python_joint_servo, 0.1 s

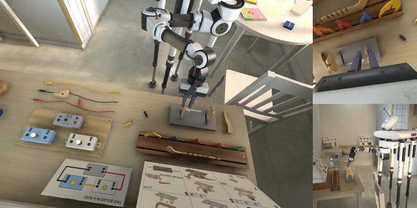R joints 111 90 -79 127 80 -84 -131, 563 -327 866, 31 -20 -93, -54 -84 0, 20. Torso joints 529. Base. Camera 774 -615 1432, -41 25 -88, 38 92 8
arm.servo_j([1.942, 1.571, -1.385, 2.219, 1.395, -1.465, -2.287])
arm.gripper.move(0.020)
torso.move(0.529)
base.move(0.000, 0.000, 0.000)

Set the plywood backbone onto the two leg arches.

arm.servo_j([1.857, 1.607, -1.368, 2.158, 1.394, -1.515, -2.120])
arm.gripper.move(0.032)
